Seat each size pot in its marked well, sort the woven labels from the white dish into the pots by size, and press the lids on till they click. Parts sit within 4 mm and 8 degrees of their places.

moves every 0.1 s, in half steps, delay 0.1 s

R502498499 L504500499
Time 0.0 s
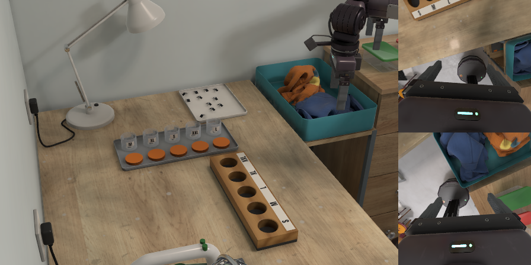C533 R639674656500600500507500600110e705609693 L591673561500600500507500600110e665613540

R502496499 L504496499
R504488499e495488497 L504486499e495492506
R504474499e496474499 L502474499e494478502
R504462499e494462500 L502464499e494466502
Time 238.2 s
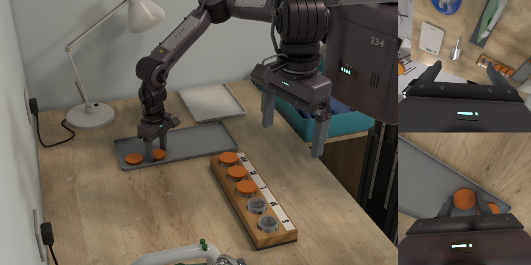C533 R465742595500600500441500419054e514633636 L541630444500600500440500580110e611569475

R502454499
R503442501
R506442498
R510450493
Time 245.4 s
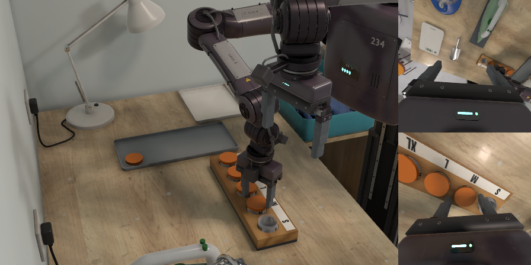C533 R537728523500600500577500436065e505631581 L541630444500600500440500580110e611569476

R449488539500508500500
R431496553500516500500e491488572
R423498562499526498500e498488580
R421498563500532500500
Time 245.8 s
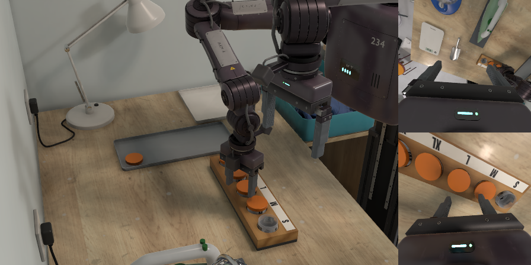C533 R524726532500600500571500429067e503628594 L541630444500600500440500580110e611569476

R421500561500534500500
R423500560500536500500
R423498560501536502500
R423498560501534502500
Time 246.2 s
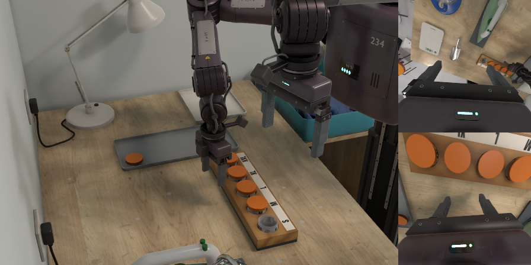C533 R506726545500600500549500413068e504628612 L541630444500600500440500580110e611569476

R423498560500534500500
R423498560500536500500
R423500560502536499500e508496527
R423500560503534501500e505494517
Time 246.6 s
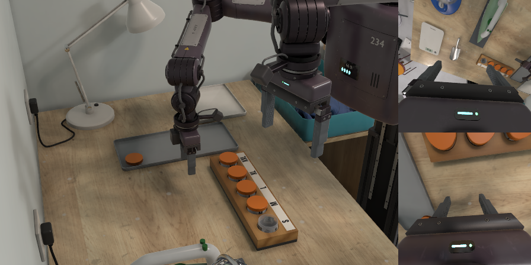C533 R489726559501600500524500403068e508628623 L541630444500600500440500580110e611569476

R422496558501534502500
R423498560501536502500
R424498560500536500500
R424498560500534500500
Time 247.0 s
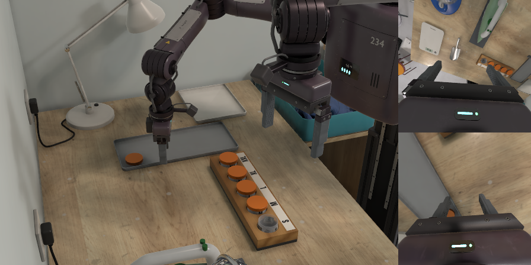C533 R471726572500600500498500400068e509628628 L541630444500600500440500580110e611569476

R423498560501534502500
R424500558501534502500
R434512550501534502500
R448526542501534502500
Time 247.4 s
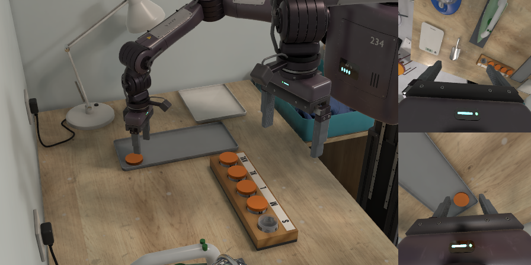C533 R454726585501600500472500404068e509629627 L541630444500600500440500580110e611569476

R470538524501528502500
R490544509500522500500
R501534502
R504518499
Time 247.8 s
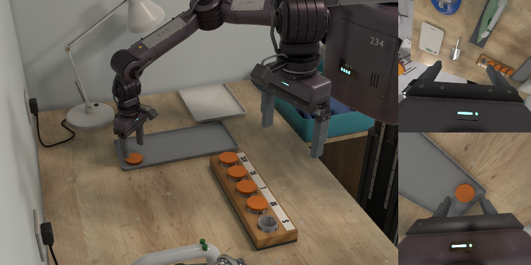C533 R448735590501600500453500412068e507633622 L541630444500600500440500580110e611569475

R502506499501500502500
hold
hold
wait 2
R506496498
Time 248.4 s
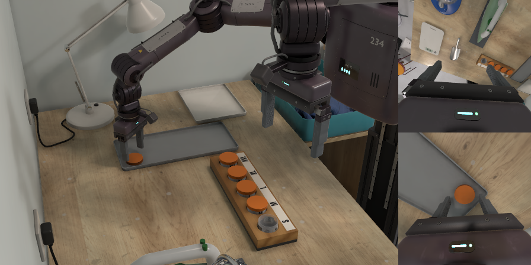C533 R447737590500600500453500412068e507635621 L541630444500600500440500580110e611569475

hold
hold
hold
R504512501
R504526501e493510479
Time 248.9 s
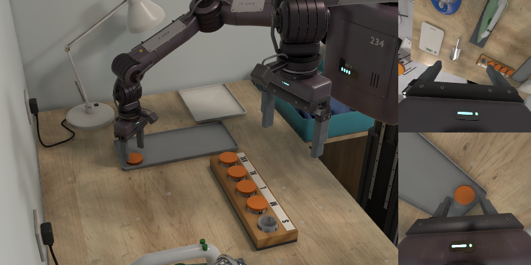C533 R448737589500600500453500412068e507635621 L541630444500600500440500580110e611569475

R504526499
R504516499
R504508501
hold
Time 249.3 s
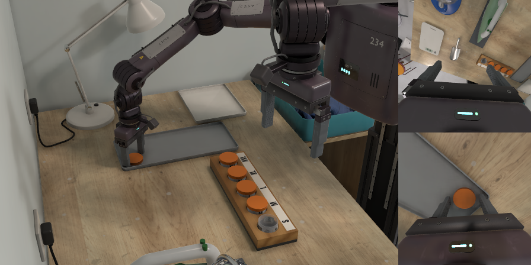C533 R448742589500600500453500412068e507636619 L541630444500600500440500580110e611569476

hold
R504496501500500500478
hold
hold
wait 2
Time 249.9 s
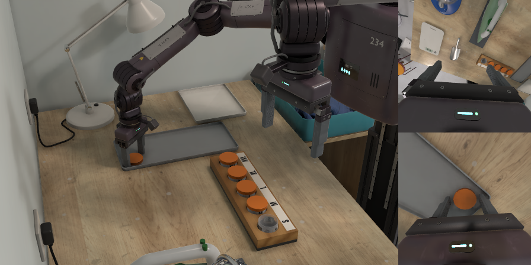C533 R448743590500600500453500412068e507636619 L541630444500600500440500580110e611569476

hold
hold
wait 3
R504476499
R504452499
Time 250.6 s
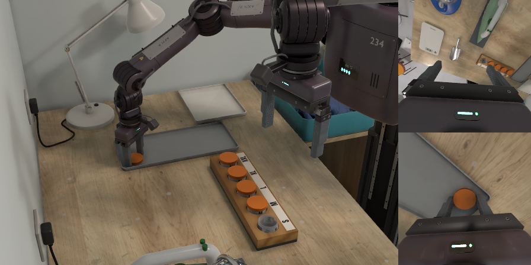C533 R448743590500600500453500412055e507636619 L541630444500600500440500580110e611569476

R504432499
R511424494
R530438476
R553460456
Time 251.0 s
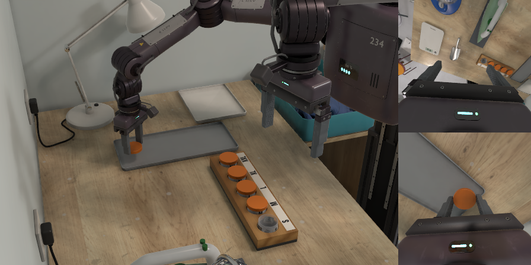C533 R448730589500600500453500412055e508631624 L541630444500600500440500580110e611569476

R571480440
R581492430
R585498425e494496489
R588498426
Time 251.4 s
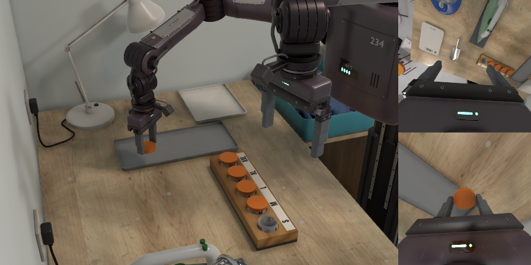C533 R462724577500600500453500412055e509629628 L541630444500600500440500580110e611569476

R586498427
R586500427
R586498427
R586498427
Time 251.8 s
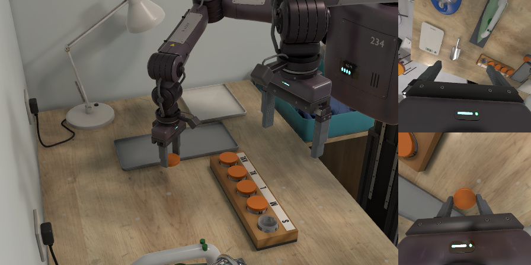C533 R480724560500600500453500412055e508629624 L541630444500600500440500580110e611569476

R584498427e484502444
R583498425e484500436
R585498425
R586498427e489502419
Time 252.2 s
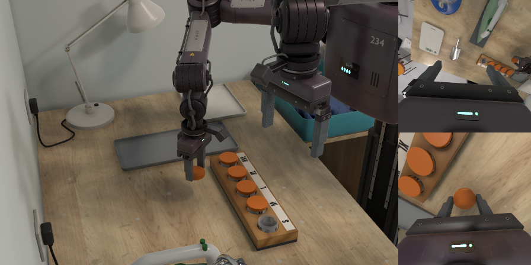C533 R499724544500600500453500412055e505630613 L541630444500600500440500580110e611569475

R584498427e492490416
R584498427e498496408
R586498427e503492403
R586498427e510488400
